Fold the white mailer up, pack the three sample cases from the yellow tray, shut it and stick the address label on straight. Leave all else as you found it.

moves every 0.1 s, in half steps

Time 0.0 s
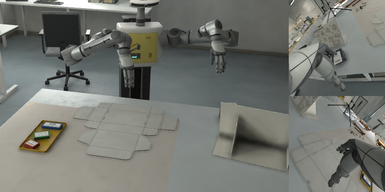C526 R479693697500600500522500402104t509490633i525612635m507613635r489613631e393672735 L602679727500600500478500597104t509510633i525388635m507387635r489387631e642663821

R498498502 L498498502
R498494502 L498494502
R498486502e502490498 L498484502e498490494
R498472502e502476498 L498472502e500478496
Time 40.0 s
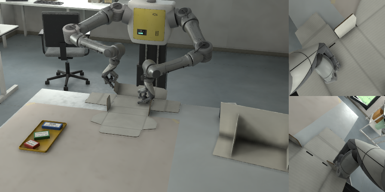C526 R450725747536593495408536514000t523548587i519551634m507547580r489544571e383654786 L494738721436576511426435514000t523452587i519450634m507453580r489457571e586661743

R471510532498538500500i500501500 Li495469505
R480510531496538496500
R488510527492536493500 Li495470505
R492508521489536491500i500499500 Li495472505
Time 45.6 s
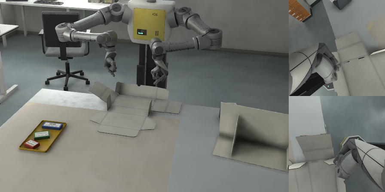C526 R453708753544568441457574552000t523548587i519552635m507547580r489544571e369657805 L519711737457590496410456491000t523452587i519449634m507453581r489457571e599641743

R529498438507462511500 L563526589503472486500
R527500436507464511500 L546552576503478488500
R527500436507464511500 L530578558505484492500
R527500436507464511500 L513598539
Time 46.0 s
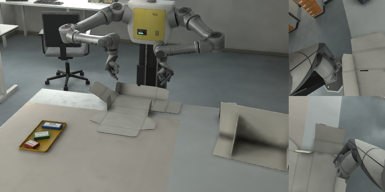C526 R459708740553574459439567542000t523548587i519552635m507547580r489544571e378656792 L529722752465593490410463476000t523452587i519449634m507453581r489457571e603648746

R527500436507464513500 L502598522502498498500
R529500436507464513500 L501564512
R529504436505464510500
R531516438505464510500
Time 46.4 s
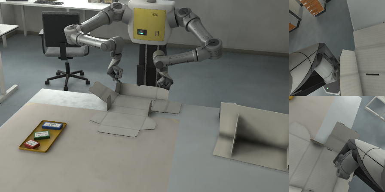C526 R465709726555581478424559527000t523548587i519552635m507547580r489544571e390653780 L530736755466593491410464474000t523452587i519449634m507453581r489457571e601657747

R532532444505466510500
R529556460503476508500 L500498502
R524576478502486504500
R519590493
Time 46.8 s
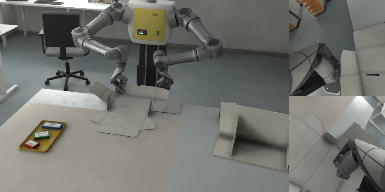C526 R471721717553585493417553514000t523548587i519552635m507547580r489544571e401656773 L530736755466593491410464474000t523452587i519449634m507453581r489457571e601657747

R514588503
R508572507
R504552506
R500536504
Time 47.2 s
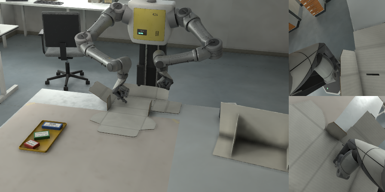C526 R473736717553585493417553514000t523548587i519552635m507547580r489544571e405664773 L530736755466593491410464474000t523452587i519449634m507453581r489457571e602657747

R500528502
R500516502
hold
Ri498509503
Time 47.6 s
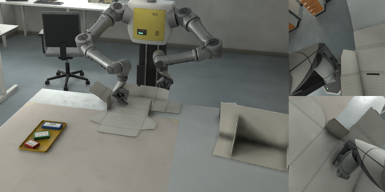C526 R473739718553584492417554514000t523548587i520544632m507547580r489544571e406665774 L529736755466593491410464474000t523452587i519449634m507453581r489457571e601657747

R502506502500500502500i498510504
Ri498512504
Ri498513505
Ri498514505
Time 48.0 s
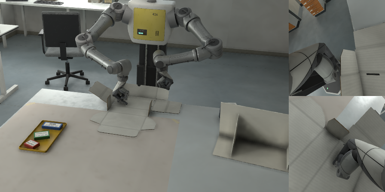C526 R473739718552585492416553514000t523548587i520545632m507547580r489544571e406665774 L530736755466593491410464474000t523452587i519449634m507453581r489457571e601657747

Ri497514505
Ri497515505 L500500498
Ri498514504
Ri497515504
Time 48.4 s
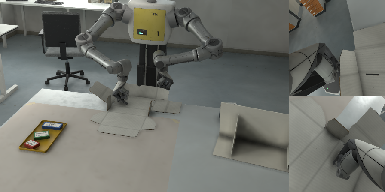C526 R473739717553585492416553513000t522548587i520545632m507547580r489544571e406665774 L530736755466593491410464474000t523452587i519449634m507453581r489457571e602657747

Ri497518505 L500498502
Ri497519506
Ri496521506 L507494490
L514484471498504500500
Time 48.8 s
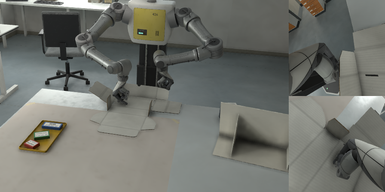C526 R473739717553585492416553513000t523548587i520547631m507547580r489544571e406665774 L531735753466593491410464475000t523452587i519449634m507453581r489457571e602657747

Ri497515505 L521478458498506500500
Ri497518506 L524476454500506500500
Ri497516506 L515478455500510500500
Ri498508505 L503482458498516500500
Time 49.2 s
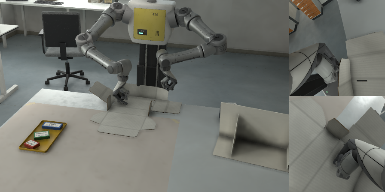C526 R473739717553585492416553513000t523548587i520548631m507547580r489544571e406665774 L535730743465593493409464481000t523452587i519449634m507453581r489457571e607650748

Ri497513505 L493486461498520500500
Ri498508503 L491488465500522500500
Ri499508503 L486488467500524500500
Ri498509504 L484490473500524500500
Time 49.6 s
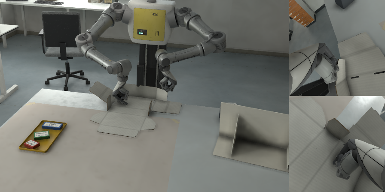C526 R473739717552585492416553514000t523548587i520545631m507547580r489544571e406665774 L532728736464593499407464497000t523452587i518448635m507453581r489457571e605647746

Ri498509504 L480490476498524500500
Ri498508503 L478490478498524500500
Ri499506503 L475490482500524500500
L473492488500524500500i500501500
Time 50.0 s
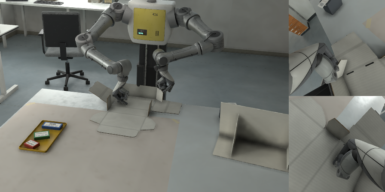C526 R473739717552585492416553514000t523548587i520544631m507547580r489544571e406665774 L528727732465593506407464513000t523452587i518448635m507453581r489457571e601645744

Ri499506503 L471492490498524500500
Ri499506502 L471492490498524500500
L470492496500524502500i500503499
L470494504500522502500
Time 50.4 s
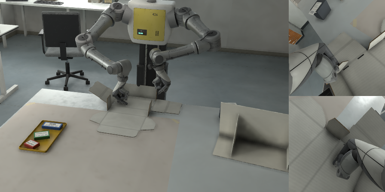C526 R473740717552585492416553514000t523548587i520544630m507547580r489544571e406665774 L521725730466593511411464529000t523452587i518447635m507453581r489457571e596644742

L469494510500522500500i501504499
Ri499505503 L469494514500524500500
L471494516498524500500
Ri499504502 L475498518498522500500
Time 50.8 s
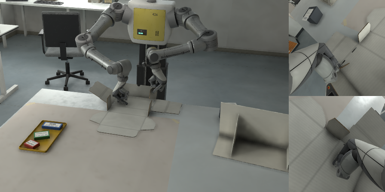C526 R473740717552585492416553514000t523548587i520543631m507547580r489544571e406665774 L515724733469594516418465544000t523452587i519449634m507453581r489457571e591643741

L476500522500522500500
Ri499505502 L476502522500522500500
L476504528500526500500
L475510538500532500500i499500500
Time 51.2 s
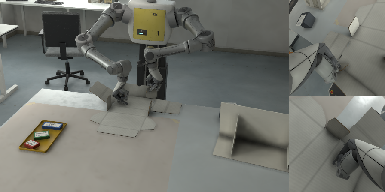C526 R473740717552585492416553514000t523548587i520543630m507547580r489544571e406665774 L510725738473594522427465559000t523452587i519450634m507453581r489457571e587643739

L479514542500530502500
L485516541500522502500
L492514529500512500500
L497508518
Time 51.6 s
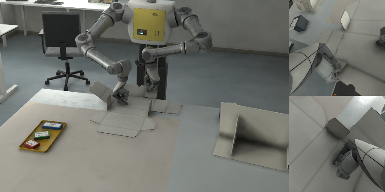C526 R473740717552585492416553514000t523548587i520543630m507547580r489544571e406665774 L507729745476594526436465568000t523452587i519449634m507453581r489457571e583645739

L504498494500494500500i499500500
L515482465500480500500
L526476450500468500500
L534480452500462500500i499499500
